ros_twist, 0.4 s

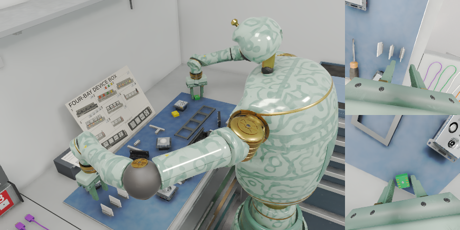R 564 -412 28, 0 -1 -100, 74 67 -1, 44. L 501 445 128, 0 -1 -100, 1 100 -1, 38. Base. Camera -121 884 904, 46 -69 -56, -86 -51 -8

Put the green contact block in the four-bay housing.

right_twist: {linear: {x: -0.001, y: 0.001, z: -0.003}, angular: {x: 0.00, y: 0.00, z: 0.00}}
right_gripper: {position: 0.004}
left_twist: {linear: {x: 0.000, y: 0.000, z: 0.000}, angular: {x: 0.00, y: 0.00, z: 0.00}}
left_gripper: {position: 0.038}
cmd_vel: {linear: {x: 0.000, y: 0.000}, angular: {z: 0.000}}
